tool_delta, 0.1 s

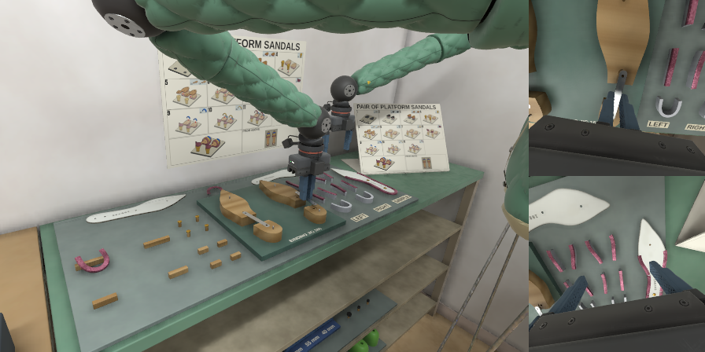R 271 308 1054, 0 100 0, 80 0 60, 110. L 134 368 783, 0 100 0, 87 0 50, 11. Camera 441, 2 37 93, 100 -4 0

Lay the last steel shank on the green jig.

R500500500 L500498502501504500489
